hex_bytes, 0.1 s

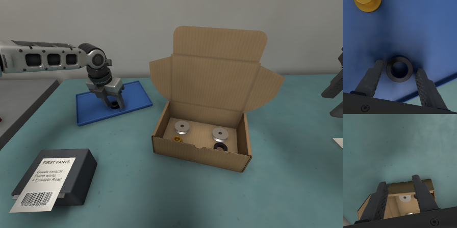R 315 186 242, 5 99 17, -24 17 -95, 41. L -223 390 489, 4 99 17, 97 0 -24, 53. Base. Head 12 42. Camera 409, 0 67 74, 100 0 0

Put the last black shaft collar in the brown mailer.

800800800800800800A1B7FE800807800800800E17800800800800800
